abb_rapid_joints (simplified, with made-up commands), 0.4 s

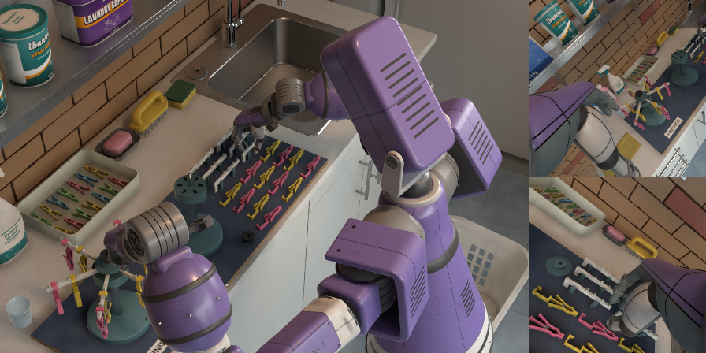R joints 61 60 -56 101 49 -64 41, 518 -297 113, 0 0 -100, 100 -2 0, 18, tips 15 30 124, 24 63 125, 6 63 125, -10 40 66. L joints 88 82 -25 101 101 -105 1, 329 399 449, 0 0 -100, -92 39 0, 90, tips 15 6 124, 23 -99 125, 6 -99 125, -10 -40 66. Torso joints 533. Base. Camera -263 1072 1477, 35 -65 -68, -88 -48 1
T_ROB_R: MoveAbsJ [60.6,59.8,-55.5,100.6,49.0,-63.7,40.6], v10, fine, tool0;
T_ROB_R: g_MoveTo 17.9;
T_ROB_R: Set_thumb [14.9,30.3,124.2];
T_ROB_R: Set_index [24.0,63.2,125.2];
T_ROB_R: Set_middle [6.0,63.3,125.3];
T_ROB_R: Set_ring [-10.3,39.9,66.0];
T_ROB_L: MoveAbsJ [87.8,81.7,-25.5,101.2,101.4,-105.4,1.1], v10, fine, tool0;
T_ROB_L: g_MoveTo 90.1;
T_ROB_L: Set_thumb [15.2,5.7,124.0];
T_ROB_L: Set_index [23.5,-99.4,125.3];
T_ROB_L: Set_middle [6.2,-99.3,125.0];
T_ROB_L: Set_ring [-9.9,-40.5,66.0];
Set_torso [533.2];
Set_base [0.0,0.0,0.0];

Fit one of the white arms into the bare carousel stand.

T_ROB_R: MoveAbsJ [61.7,57.5,-55.7,98.0,48.6,-64.2,39.7], v30, fine, tool0;
T_ROB_R: g_MoveTo 17.7;
T_ROB_R: Set_thumb [15.1,30.4,124.2];
T_ROB_R: Set_index [24.0,63.3,125.1];
T_ROB_R: Set_middle [6.0,62.7,125.3];
T_ROB_R: Set_ring [-10.3,39.8,65.2];
T_ROB_L: MoveAbsJ [88.0,81.3,-25.6,101.1,101.0,-105.7,1.2], v10, fine, tool0;
T_ROB_L: g_MoveTo 90.2;
T_ROB_L: Set_thumb [15.2,5.6,124.0];
T_ROB_L: Set_index [23.5,-99.0,125.7];
T_ROB_L: Set_middle [6.1,-99.6,125.7];
T_ROB_L: Set_ring [-9.8,-40.6,66.3];
Set_base [0.0,-0.1,0.0];
